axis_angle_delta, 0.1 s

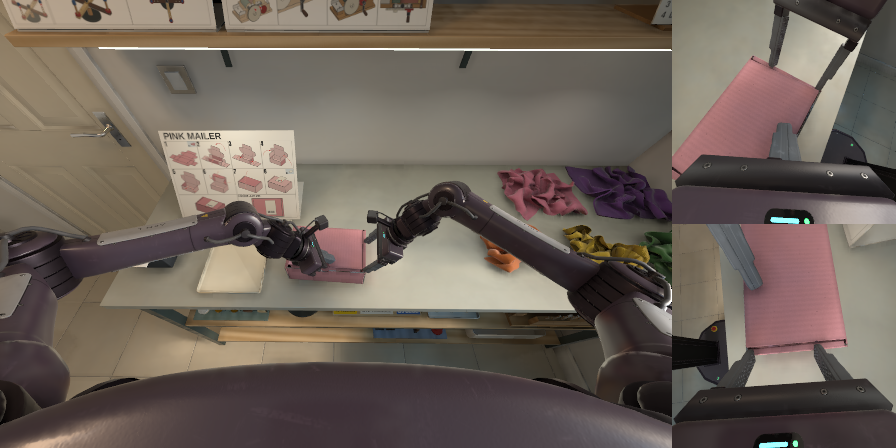R 460 -93 939, 4 47 -88, 100 -9 -1, 84. L 435 17 958, 20 -54 -82, -93 -36 0, 0. Base. Head 0 54. Camera 123 0 1561, 58 0 -81, 0 -100 0

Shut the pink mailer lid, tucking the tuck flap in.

right position: -0.2 -0.1 -1.5; rotation: -0.98 -0.18 0.09 1.5; gripper: 8.4
left position: 0.1 0.0 -1.1; rotation: 0.22 -0.37 0.90 0.2
base: 0.0 0.0 0.0
